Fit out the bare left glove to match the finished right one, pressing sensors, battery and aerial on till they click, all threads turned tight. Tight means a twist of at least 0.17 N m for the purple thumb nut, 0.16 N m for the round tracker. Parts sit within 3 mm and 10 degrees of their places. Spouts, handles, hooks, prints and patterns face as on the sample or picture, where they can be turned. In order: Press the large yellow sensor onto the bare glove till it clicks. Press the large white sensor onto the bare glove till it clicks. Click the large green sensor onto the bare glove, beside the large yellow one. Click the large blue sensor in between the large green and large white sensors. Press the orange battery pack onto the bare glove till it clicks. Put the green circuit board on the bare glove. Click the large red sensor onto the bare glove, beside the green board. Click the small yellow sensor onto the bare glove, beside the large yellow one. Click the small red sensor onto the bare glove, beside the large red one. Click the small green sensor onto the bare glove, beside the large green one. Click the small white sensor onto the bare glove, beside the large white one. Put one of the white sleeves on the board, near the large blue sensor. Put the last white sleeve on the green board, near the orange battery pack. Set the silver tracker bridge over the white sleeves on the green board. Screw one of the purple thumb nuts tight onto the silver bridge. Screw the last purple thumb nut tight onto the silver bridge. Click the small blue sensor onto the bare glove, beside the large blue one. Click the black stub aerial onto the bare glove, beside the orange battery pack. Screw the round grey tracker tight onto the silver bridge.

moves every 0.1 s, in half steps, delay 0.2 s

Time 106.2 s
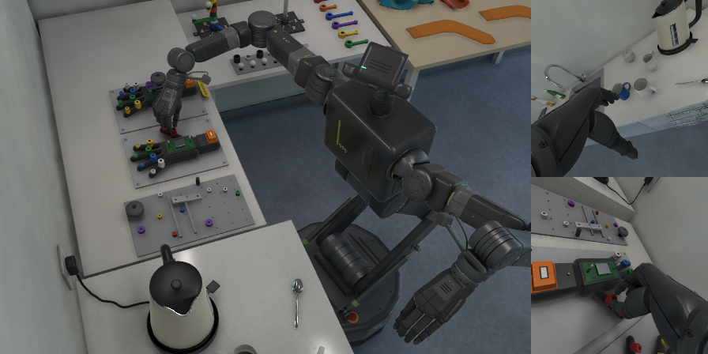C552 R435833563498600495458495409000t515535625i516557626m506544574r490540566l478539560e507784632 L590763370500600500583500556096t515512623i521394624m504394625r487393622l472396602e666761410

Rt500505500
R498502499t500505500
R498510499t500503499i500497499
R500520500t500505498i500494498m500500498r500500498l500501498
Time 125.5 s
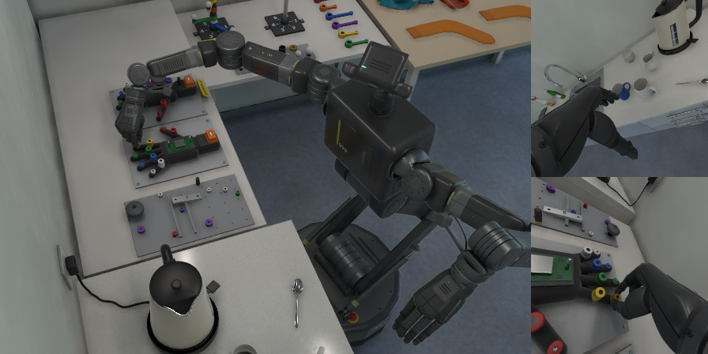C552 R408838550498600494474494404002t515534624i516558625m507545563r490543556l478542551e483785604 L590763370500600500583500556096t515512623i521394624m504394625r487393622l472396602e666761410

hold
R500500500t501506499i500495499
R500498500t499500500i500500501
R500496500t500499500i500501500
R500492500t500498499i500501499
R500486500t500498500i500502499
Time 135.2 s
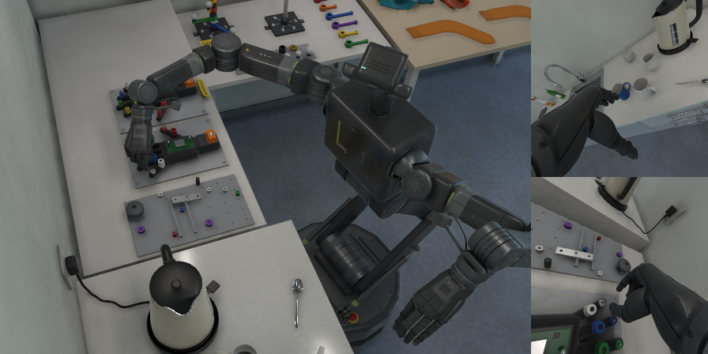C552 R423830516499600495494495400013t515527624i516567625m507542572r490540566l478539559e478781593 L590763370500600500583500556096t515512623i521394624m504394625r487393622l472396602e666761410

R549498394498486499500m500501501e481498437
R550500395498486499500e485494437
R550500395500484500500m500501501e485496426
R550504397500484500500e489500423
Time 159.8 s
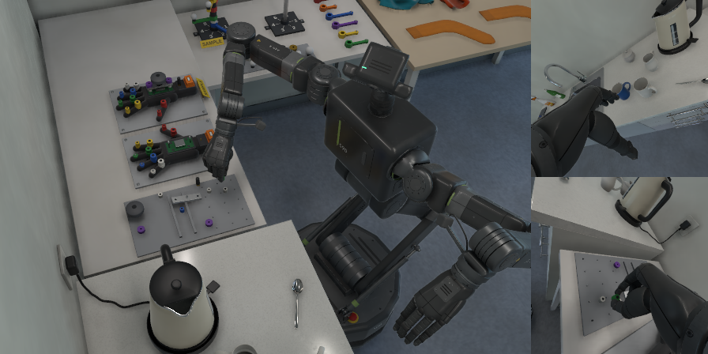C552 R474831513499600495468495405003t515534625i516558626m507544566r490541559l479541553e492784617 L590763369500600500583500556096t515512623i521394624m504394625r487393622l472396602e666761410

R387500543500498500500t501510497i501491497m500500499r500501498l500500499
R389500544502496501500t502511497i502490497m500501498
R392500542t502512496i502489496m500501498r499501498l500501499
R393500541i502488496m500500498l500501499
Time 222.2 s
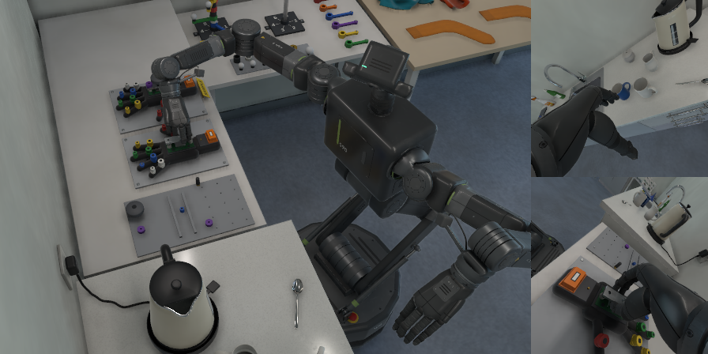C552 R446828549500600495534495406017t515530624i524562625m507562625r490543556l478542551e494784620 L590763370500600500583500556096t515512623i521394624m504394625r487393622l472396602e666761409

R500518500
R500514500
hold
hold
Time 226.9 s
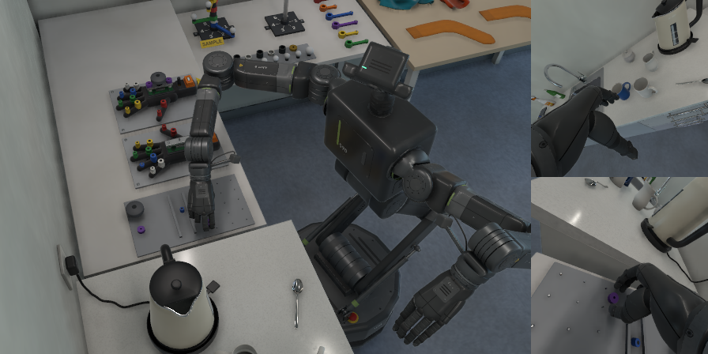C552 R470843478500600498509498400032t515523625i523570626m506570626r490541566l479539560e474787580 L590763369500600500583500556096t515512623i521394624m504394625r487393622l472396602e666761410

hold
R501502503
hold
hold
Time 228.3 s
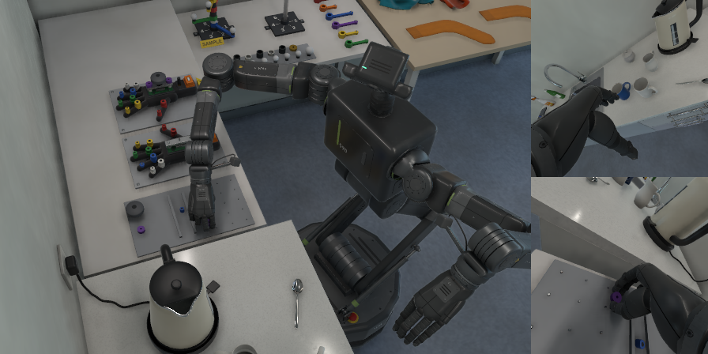C552 R470845478500600498509498400017t515529625i524559626m507562626r490541566l479539560e474787579 L590763369500600500583500556096t515512623i521394624m504394625r487393622l472396602e666761410

Rt502515495i499494497m500493497r500500497l501501497
R499492502500502500500i498492497r500500497l501501497
R499478502m500492497r500500497
R497454507500506500500t501515496r500500497l500500498
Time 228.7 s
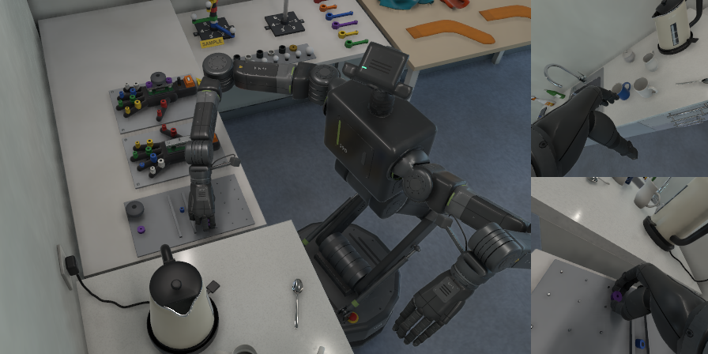C552 R470845478500600498509498400014t515532624i524561625m506561626r490541563l479540557e474787579 L590763369500600500583500556096t515512623i521394624m504394625r487393622l472396602e666761410

R491430518500508500500r500500497l500500498e503464516
R480418535500510500500l500500498e508458535
R469418559500512500500t502516495i499491497r500501497l500501498
R458430582500512500500m500492496l500501498
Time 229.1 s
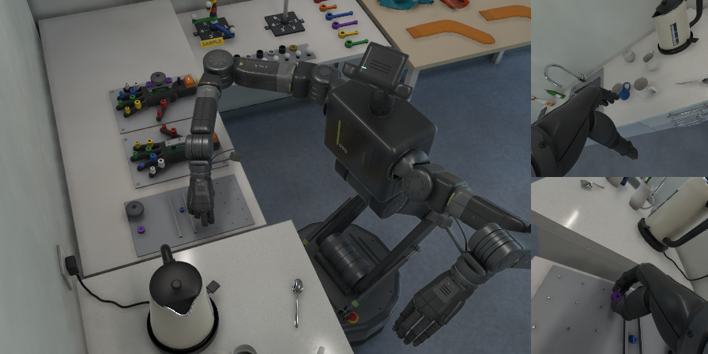C552 R469835480500600498505498400014t515532624i524561625m506561626r490541559l479540554e475781583 L590763369500600500583500556096t515512623i521394624m504394625r487393622l472396602e666761410

R451448597500512500500t502517494i498491497
R447468602501510498500t502518494i498491497m499491496r499501499l500501499
R443478605500512500500t502519493i498490496
R443488607500512500500r499501499
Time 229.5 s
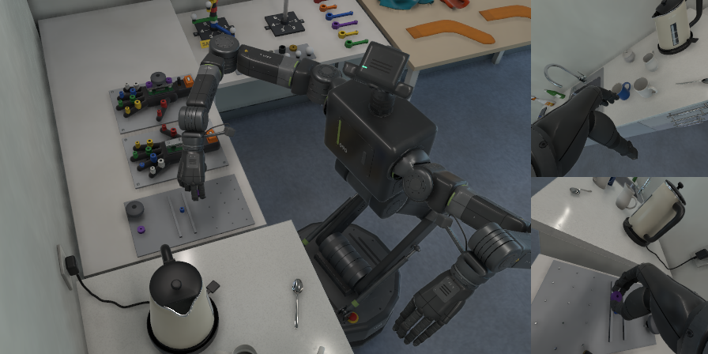C552 R461823496500600498497498400014t515532624i524560625m506561625r490542557l478541551e480779597 L590763369500600500583500556096t515512623i521394624m504394625r487393622l472396602e666761409

R443496605500510500500m500490496e537502565
R443500605503510499500
R443500605503512499500
R444498603500512500500
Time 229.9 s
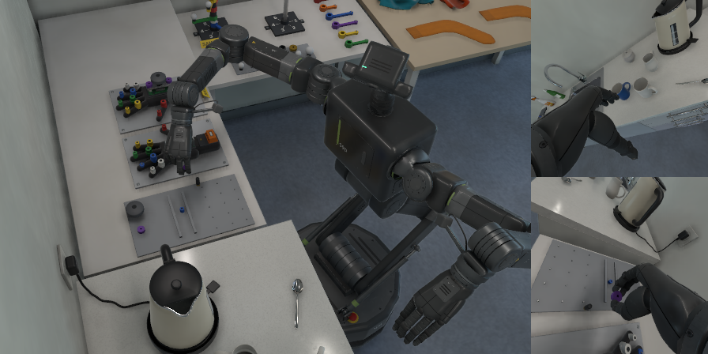C552 R450821516500600498489498401013t515532624i524560625m506561625r489542556l478542551e487780610 L590763370500600500583500556096t515512623i521394624m504394625r487393622l472396602e666761410

R446500597500512500500
R452502587500510500500
R461506569502510501500
R473512548502510501500
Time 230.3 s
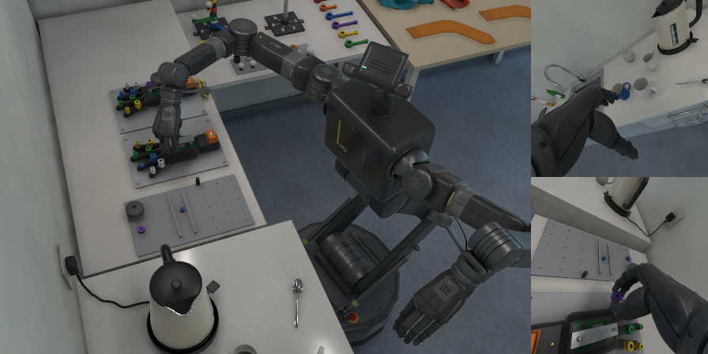C552 R439821536500600498481498402013t515532624i524560625m506560625r489542556l478542551e493782618 L590763370500600500583500556096t515512623i521394624m504394625r487393622l472396602e666761410

R486518527500510500500
R494516511500506500500
hold
hold
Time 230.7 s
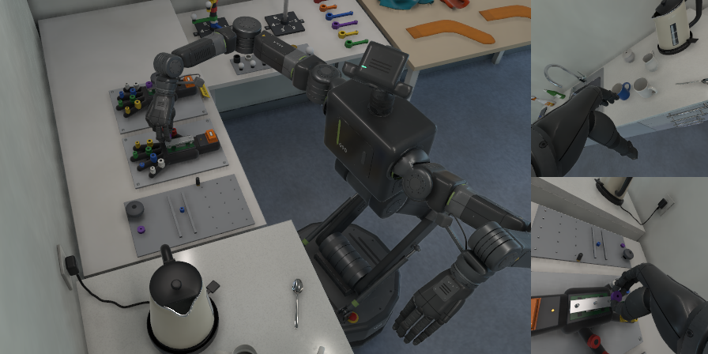C552 R434824545500600498475498403013t515532624i524560625m506560625r489542556l478542551e495782621 L590763370500600500583500556096t515512623i521394624m504394625r487393622l472396602e666761410

R501500498
hold
hold
hold
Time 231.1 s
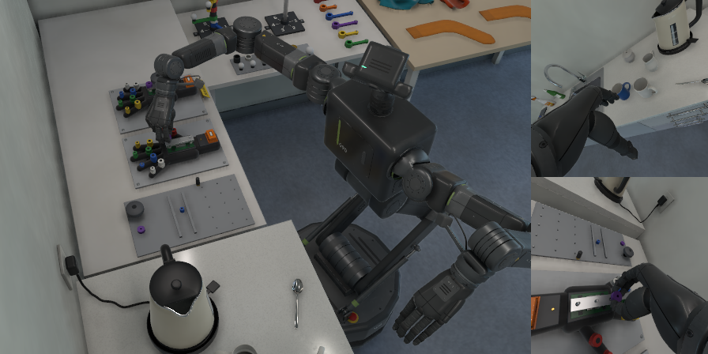C552 R434824545499600498475498403013t515532624i524560625m506560625r489542556l478542551e495782621 L590763370500600500583500556096t515512623i521394624m504394625r487393622l472396602e666761410

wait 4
R501500498
hold
Rt502519494i497489497m500491496r500501500
hold
hold
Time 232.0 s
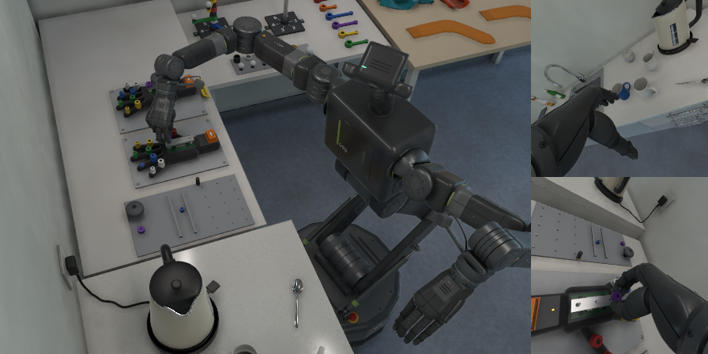C552 R434825545499600498475498403013t515532624i524560625m506560625r489543556l478542551e495782621 L590763370500600500583500556096t515512623i521394624m504394625r487393622l472396602e666761410

hold
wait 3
R500502500
R499508502
R499516502
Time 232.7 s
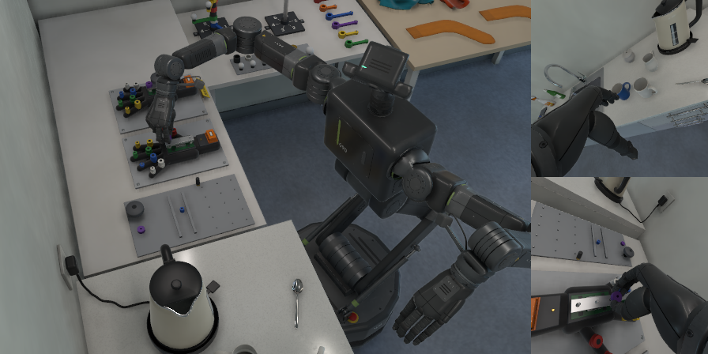C552 R434825544499600498475498403014t515532624i523560626m506560625r490543556l478542551e495782620 L590763370500600500583500556096t515512623i521394624m504394625r487393622l472396602e666761410

R499520502
R500514500
hold
R500500500
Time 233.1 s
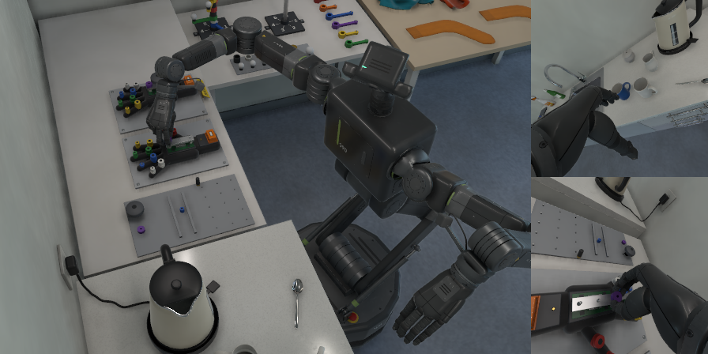C552 R434828545500600498475498403013t515532624i523560626m506561625r490543556l478542551e495783621 L590763370500600500583500556096t515512623i521394624m504394625r487393622l472396602e666761410

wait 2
R504500491503486499500t501510497i499494498m500496498
R508500479504470500500t500499500i500499500m500499500
R516500474503460499500i500501500m500501500e476492474
R521498472500458500500t501501499i500504500m500502500e479496475
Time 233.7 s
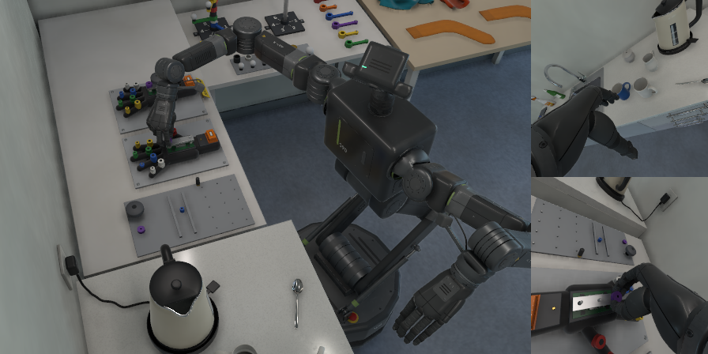C552 R435828544500600499480499402015t515530625i523559625m506560625r490543556l478542551e493783619 L590763370500600500583500556096t515512623i521394624m504394625r487393622l472396602e666761410

R519498473500456500500t502503499i500504500m500504500e478498473
R511498472500458500500t501504499i500504500m500504500e474500467
R498498471500472500500t499502499i500507500m500506500r500498503l501498502
R487498474500486500500r500499503l500499503
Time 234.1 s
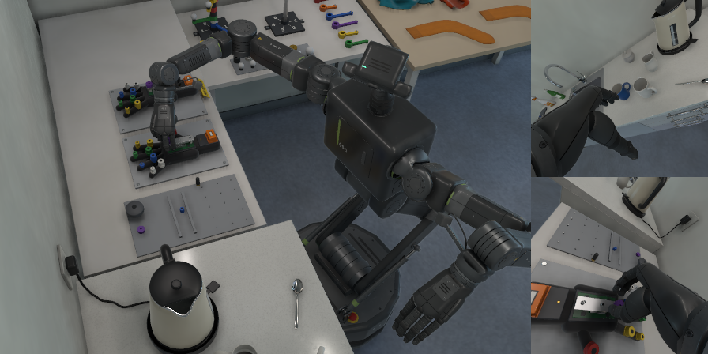C552 R438828540500600500508500400025t517523625i523562625m506563625r490543556l478542551e489782614 L590763370500600500583500556096t515512623i521394624m504394625r487393622l472396602e666761410

R477498483t495502499i500503500r500498506l501498505
R468498494t492501499r500500504l500499504
R467500507t491499500r500500502
R474502518t492495500r500500502l500500502
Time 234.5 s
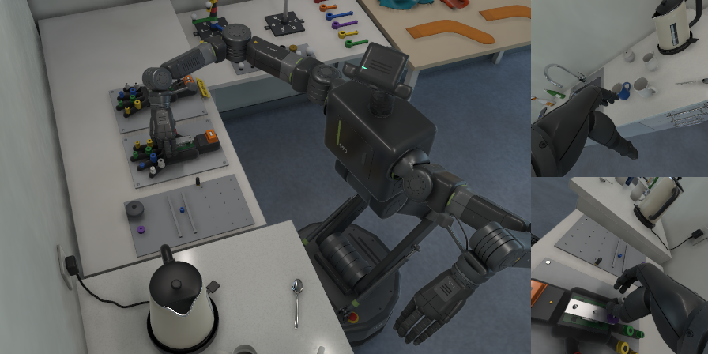C552 R437828536500600500517500402025t520528624i523568625m506568625r490541561l478540555e486782608 L590763369500600500583500556096t515512623i521394624m504394625r487393622l472396602e666761410

R484502526t494493501r500500502
R494502528t497492501r500500502l501500502
R507500526t500492502r500500502
R518498520t502495501
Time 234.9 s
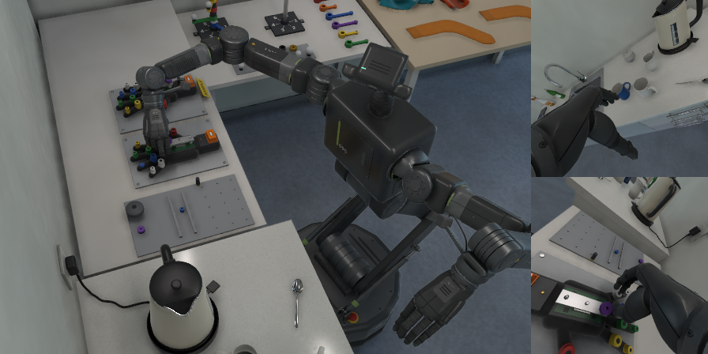C552 R432828539500600500517500402028t510526623i523568625m506568625r490541564l478539558e485783608 L590763369500600500583500556096t515512623i521394624m504394625r487393622l472396602e666761410

R526498510t503497501r500499501
R527498502t504500501r500499501
R524498492t505502500
R519498484t505505500
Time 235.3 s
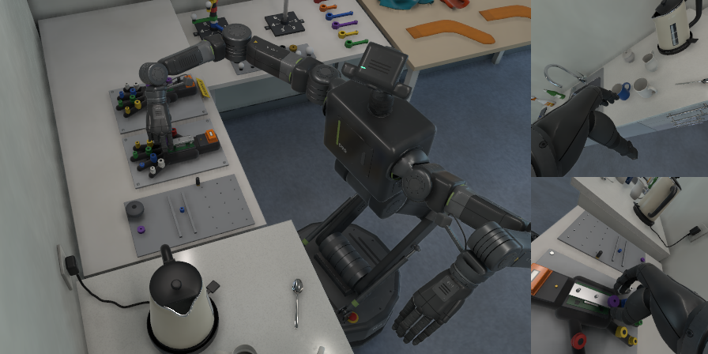C552 R435828542500600500517500402035t510519625i523568625m506568625r490541566l479539559e488783612 L590763370500600500583500556096t515512623i521394624m504394625r487393622l472396602e665761410

R509500478t504506499
R500500472t503508499
R488498474t501509499
R478498479t498510499
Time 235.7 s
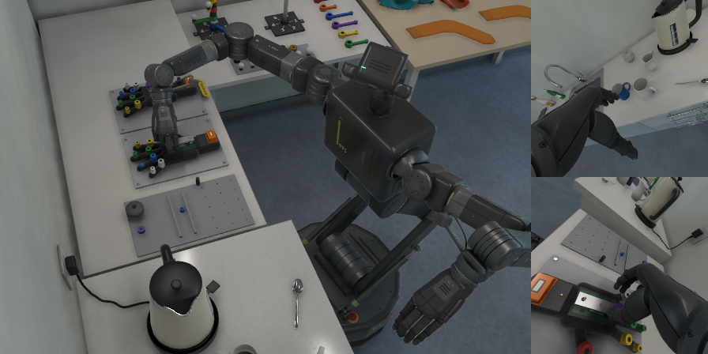C552 R439828539500600500517500402035t517518625i523568625m506568625r490540566l479539559e488783612 L590763370500600500583500556096t515512623i521394624m504394625r487393622l472396602e666761410

R470498489t495508499
R468500501t491504499
R471502515t491499500
R478502524t493496500
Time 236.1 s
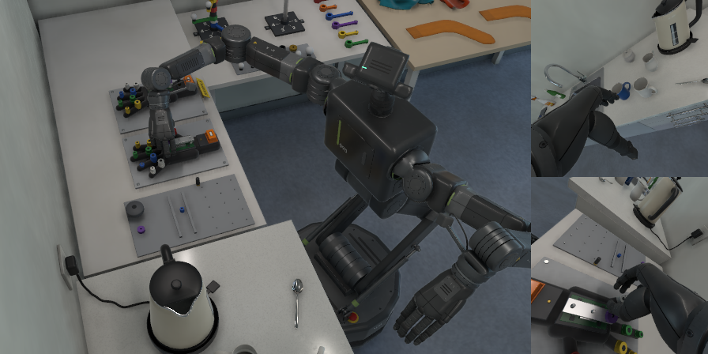C552 R435828536500600500517500401022t520531624i523568625m506568625r490540566l479539559e485783608 L590763369500600500583500556096t515512623i521394624m504394625r487393622l472396602e666761410

R489502528t496493501
R503500525t499493501
R516500521t501492502
R524500516t503492502
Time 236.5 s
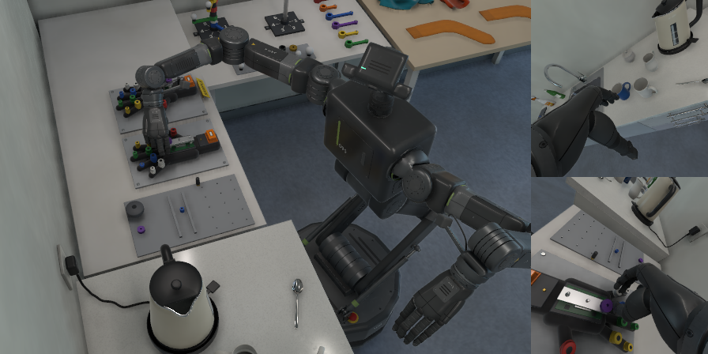C552 R432828539500600500518500402023t511531623i523568625m506568625r490540566l479539559e486783609 L590763369500600500583500556096t515512623i521394624m504394625r487393622l472396602e666761410

R529500507t506494501e514494520
R529500498t509498501
R524498488t509502500
R516500480t508505500
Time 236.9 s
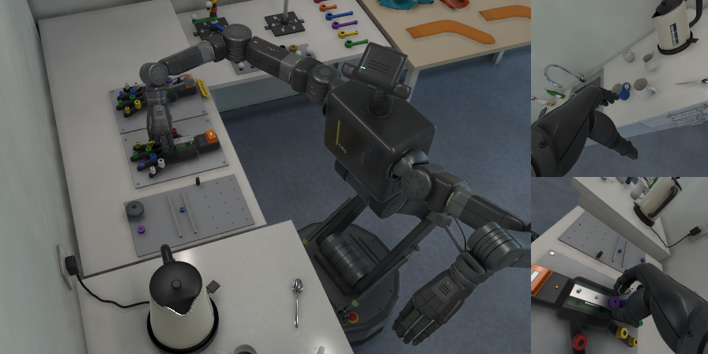C552 R436828542500600500517500402035t509518625i523568625m506568625r490540566l479539559e488782613 L589763370500600500583500556096t515512623i521394624m504394625r487393622l472396602e666761410

R504498474t505507499
R491500473t501507499
R480500480
R475500488t495505500
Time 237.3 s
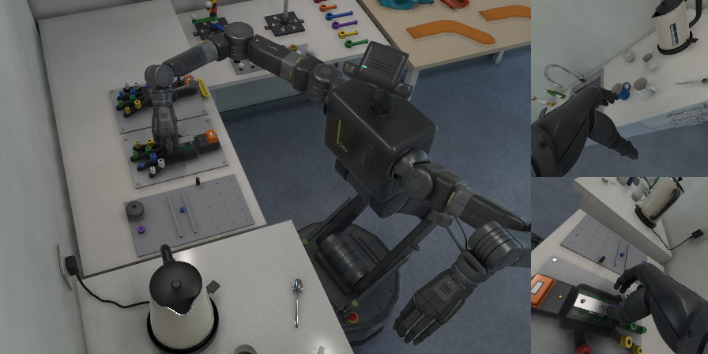C552 R439828538500600500517500402032t521521625i523568625m506568625r490540566l479539559e487783611 L590763370500600500583500556096t515512623i521394624m504394625r487393622l472396602e666761410

R470500499t493502500
R470502510t491499500
R477502521t492496501
R487502529t493493501
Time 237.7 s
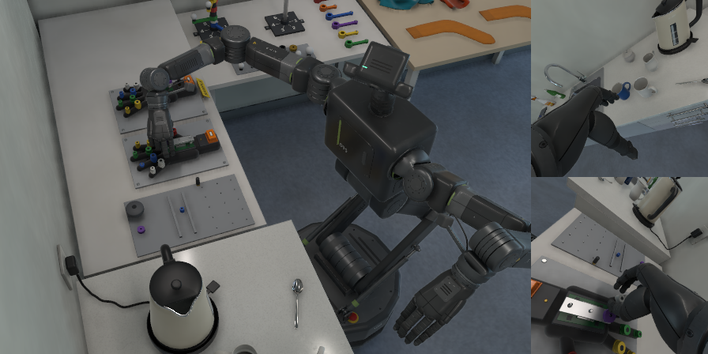C552 R435828536500600500517500402022t520531623i523568625m506568625r490540566l479539559e485783607 L590763369500600500583500556096t515512623i521394624m504394625r487393622l472396602e666761410

R502502541t496491502
R514502548t499490502
R516500538t502490502
Rt505494501
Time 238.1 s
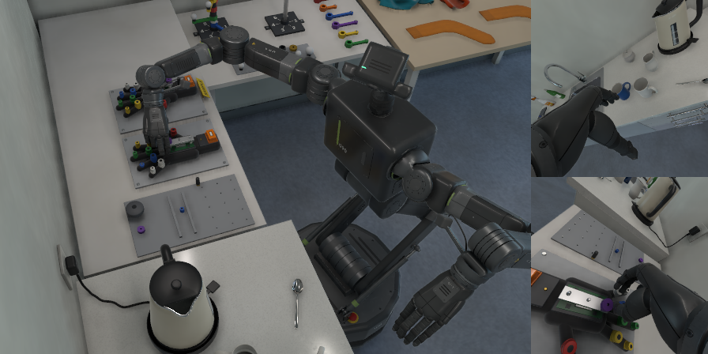C552 R433828541500600500517500402025t509529624i523568625m506568625r490540566l479539559e487783611 L590763369500600500583500556096t515512623i521394624m504394625r487393622l472396602e666761409

R503498503t504501500
Rt503504499
hold
hold
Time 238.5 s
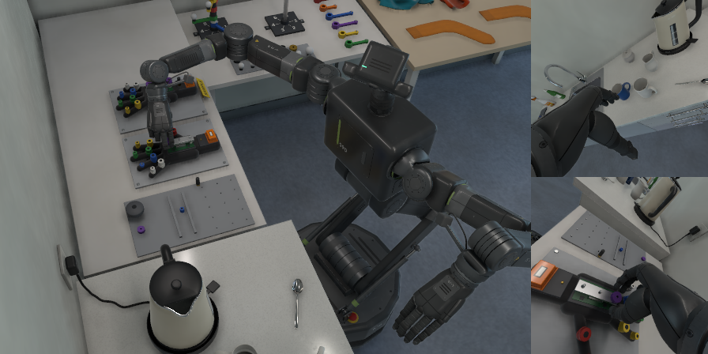C552 R434828545500600500517500402031t514522625i523568625m506568625r490540566l479539559e488783612 L590763370500600500583500556096t515512623i521394624m504394625r487393622l472396602e666761410

hold
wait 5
R505500491
R512500485
R520498482
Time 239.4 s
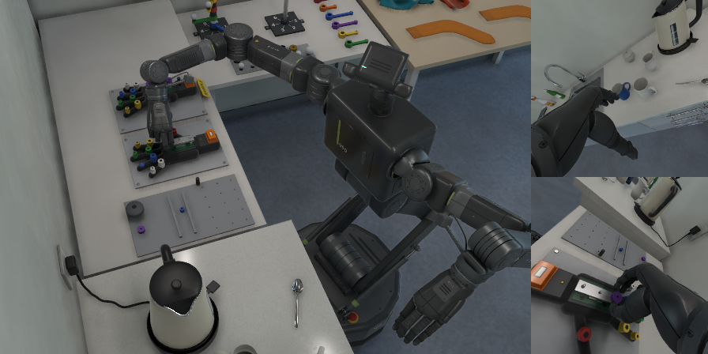C552 R434828544500600500517500402028t515525624i523568625m506568625r490540566l479539559e488783612 L590763370500600500583500556096t515512623i521394624m504394625r487393622l472396602e666761410

R522498481
R516498476t501504500
R507498471t501506499
R494498470t500508499e487494482
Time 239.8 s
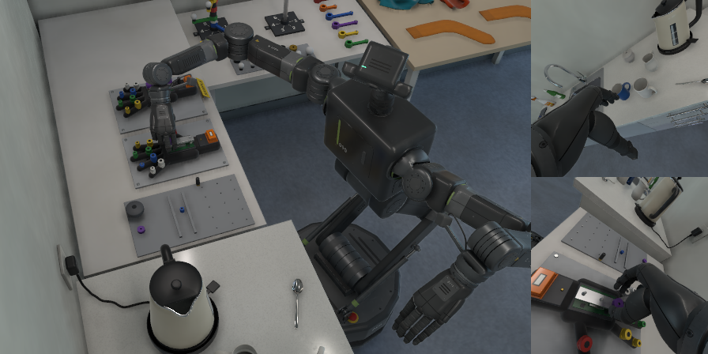C552 R438828541500600501517501401033t515520625i523568625m506568625r490540566l479539559e489783613 L590763370500600500583500556096t515512623i521394624m504394625r487393622l472396602e666761410

R485500473t498510499e483492477
R474500484t495508499
R468500494t492505499
R469500509t492500500
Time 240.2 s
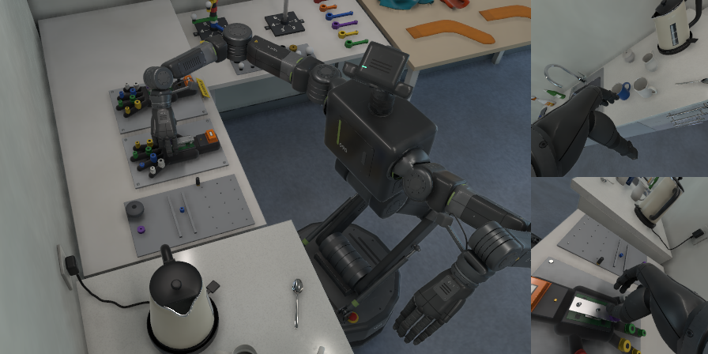C552 R437828536500600500517500401026t521528624i523568625m506568625r490540566l479539559e486782609 L590763370500600500583500556096t515512623i521394624m504394625r487393622l472396602e666761410

R475500521t494497500
R489500524t497496500
R502500524t500494501
R513498522t502495501
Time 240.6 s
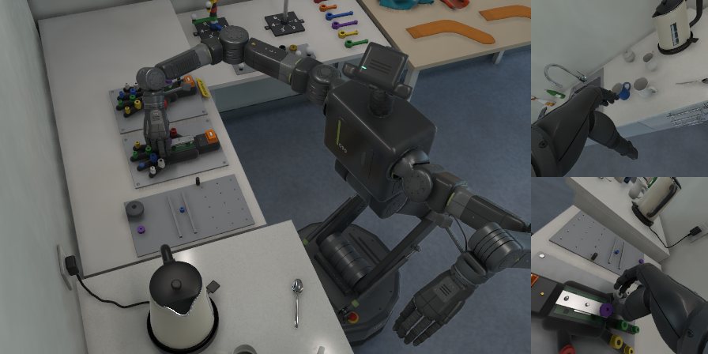C552 R432828538500600500517500402023t512531623i523568625m506568625r490540566l479539559e485782608 L590763369500600500583500556096t515512623i521394624m504394625r487393622l472396602e666761410

R521498519t504495501
R527500508t506495501
R532500501t509498501
R528498489t510502501
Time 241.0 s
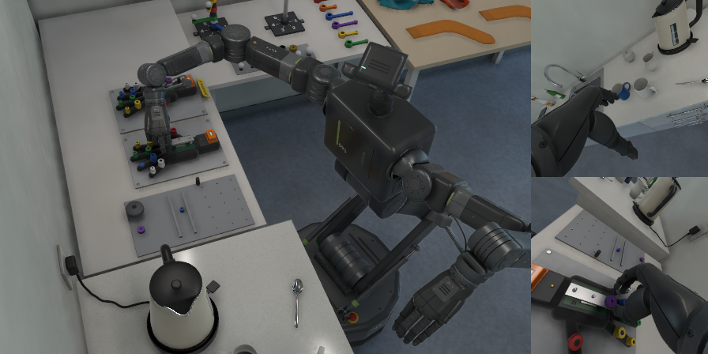C552 R434828542500600500517500402030t508524624i523568625m506568625r490540566l479539559e488783611 L590763369500600500583500556096t515512623i521394624m504394625r487393622l472396602e666761410

R520498480t508506500
R508498473t504507499
R495500473t501506499
R483500477t498505499
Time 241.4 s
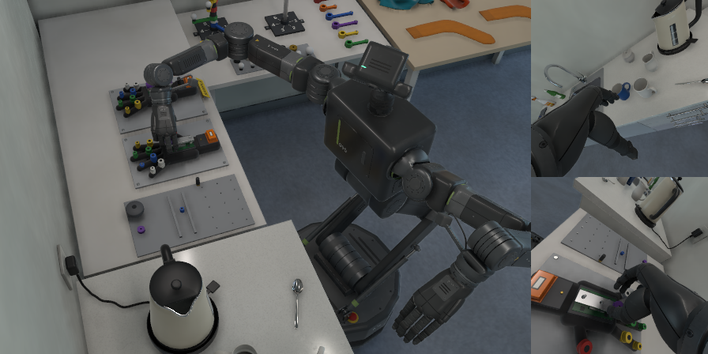C552 R439828540500600500517500402032t519521625i523568625m506568625r490540566l479539559e488783612 L590763370500600500583500556096t515512623i521394624m504394625r487393622l472396602e666761410

R476500484t496504500
R471500498t494502500
R470500510t493499500
R477502521t493496500
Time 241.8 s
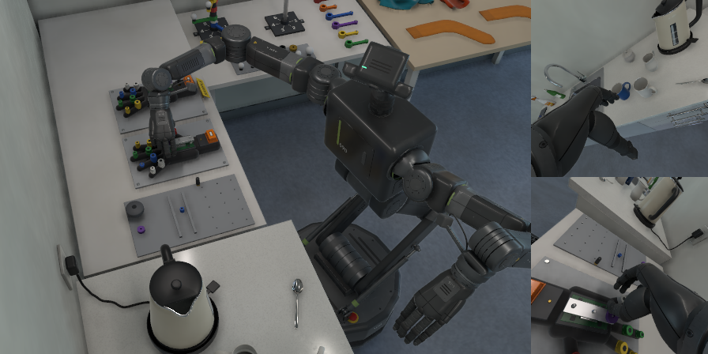C552 R436828535500600500517500401023t521530624i523568625m506568625r490540566l479539559e485783608 L590763370500600500583500556096t515512623i521394624m504394625r487393622l472396602e666761410

R487502529t493493501
R502502541t495490502
R514500548t499490502
R516502538t503489502
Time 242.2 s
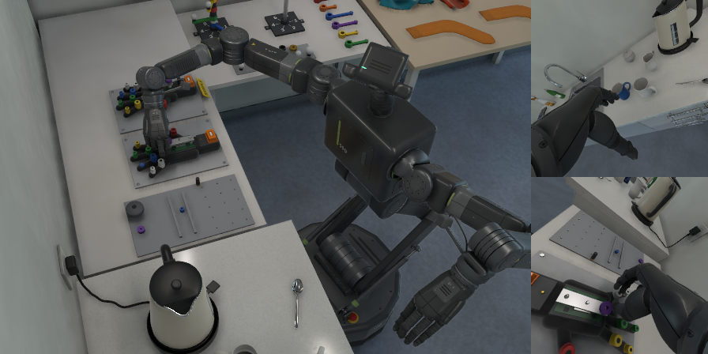C552 R432828538500600500517500402021t511532623i523568625m506568625r490540566l479539559e486783609 L590763369500600500583500556096t515512623i521394624m504394625r487393622l472396602e666761410

R511500521t506492501
R503498503t504500500
Rt502503500
Rt501504500
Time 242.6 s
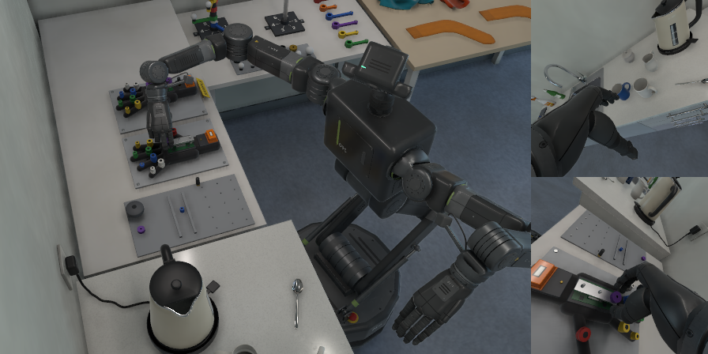C552 R434828545500600500517500402032t513521625i523568625m506568625r490540566l479539559e488783612 L590763370500600500583500556096t515512623i521394624m504394625r487393622l472396602e666761410

hold
Rt500504500i500498500m500498500
R499498502500502500500t500506500i500495500m500496500
R499498502500504500500t500506500m500496500
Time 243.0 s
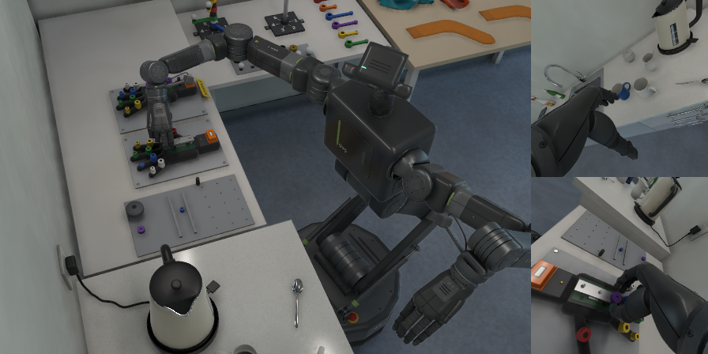C552 R434828544500600500517500402028t515525625i523568625m506568625r490540566l479539559e488783612 L590763370500600500583500556096t515512623i521394624m504394625r487393622l472396602e666761410

R499498502500506500500t500505500i500495500m500495500
R500500500500506500500t500501499i500495500m500496500
R500500500500506500500i501500500m500495500
R500500500500512500500m500495500
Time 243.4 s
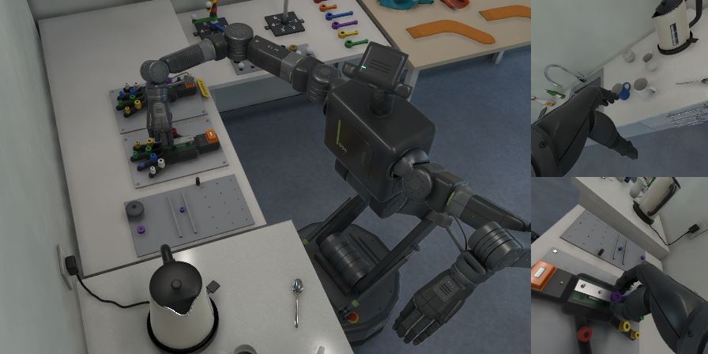C552 R434828545500600500515500401018t515530625i523563626m506563625r490540566l479539559e489783613 L590763370500600500583500556096t515512623i521394624m504394625r487393622l472396602e666761410

R499500502500544500500i500498500m501500500
R501500503500580500500t501513497i499492498m500496498r500500499l500500499
R501498503500598500500t503523493i498488496m500492495r500500497l500500497
R502498501499600502500t505528489i497485494m499487493
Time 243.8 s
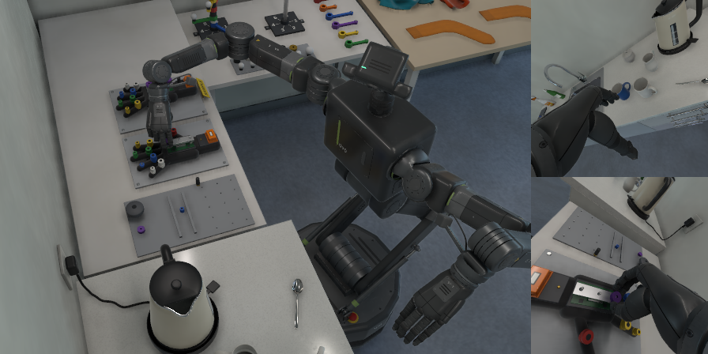C552 R434829545500600501495501400017t514529624i524562626m506560625r490540566l479539559e493783618 L590763369500600500583500556096t515512623i521394624m504394625r487393622l472396602e666761410

R501498498499596502500t507530487i497483494m499484492r500500497l501501498
R501496498499594502500t508530487i497484494r500500497l501501498
R501496498500592500500l501501498e497492501
R501496498500598500500t510530487r500500497l500500498
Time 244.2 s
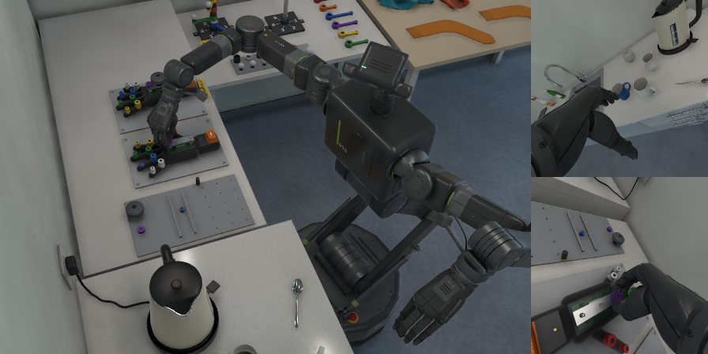C552 R434829545500600501435501424012t511533623i525560625m507560625r490540562l479540556e498783624 L590763370500600500583500556096t515512623i521394624m504394625r487393622l472396602e666761410

R498496499500604500500t512530487m498483491l500500498
R499496497499590502500r500501497l500500498
R499496497499554502500
Rt514530487i496484493m501488494r500501498l500501498
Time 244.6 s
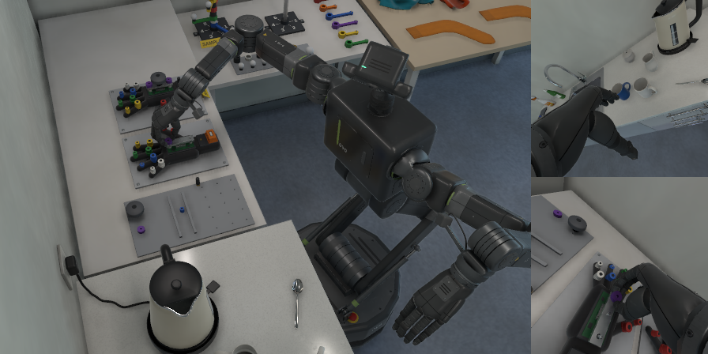C552 R434829545501600500402501480010t509534623i525559625m505558624r490540559l479541553e494782620 L590763370500600500583500556096t515512623i521394624m504394625r487393622l472396602e666761410

hold
Rt516529487i495484493r500501499
R499496497500506500500
R500496496501542498500t516530486m499487493r499501499
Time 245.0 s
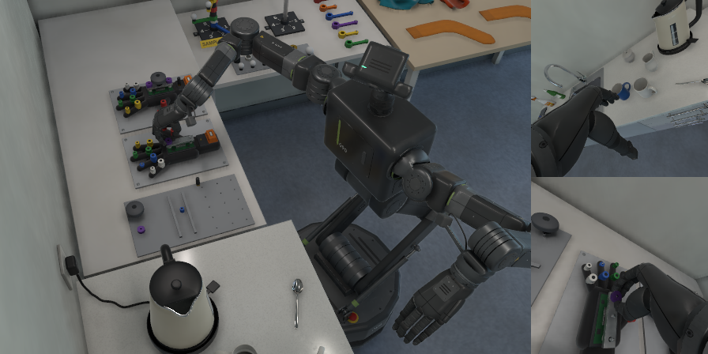C552 R434829545500600500400500495009t509534623i526559625m507558624r490541557l478542551e493782618 L590763370500600500583500556096t515512623i521394624m504394625r487393622l472396602e666761410

R500496496501586498500e451488437
R498496495501614498500
R498496495502616501500t517530486r500501500
R498496495502582501500
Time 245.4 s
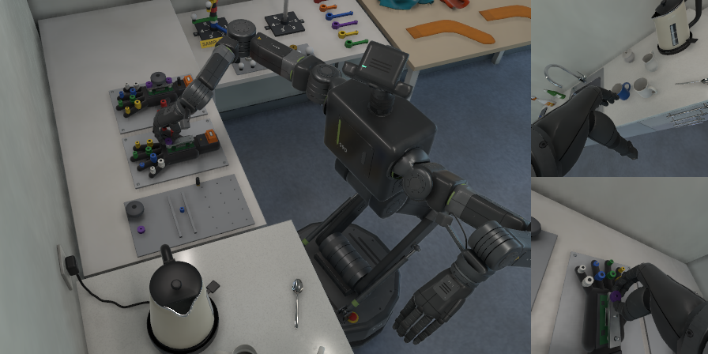C552 R435829545500600499405501530010t510534623i525560625m507558624r490542556l478542551e486781609 L590763370500600500583500556096t515512623i521394624m504394625r487393622l472396602e666761410

R498496495502538501500t518531485i496482492
hold
R496496494t520531485
hold
